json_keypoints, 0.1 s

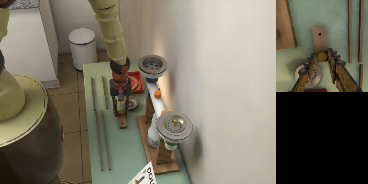R 454 161 39, -1 0 -100, -100 7 1, 30. Camera 351 -675 1011, 15 69 -71, 98 -19 2
{"arm": {"points": [455.2, 162.0, 158.6, 479.0, 159.8, 38.4, 429.0, 163.1, 38.9]}}

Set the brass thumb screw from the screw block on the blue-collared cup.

{"arm": {"points": [454.8, 161.9, 158.8, 471.0, 160.2, 38.7, 436.3, 162.5, 39.0]}}
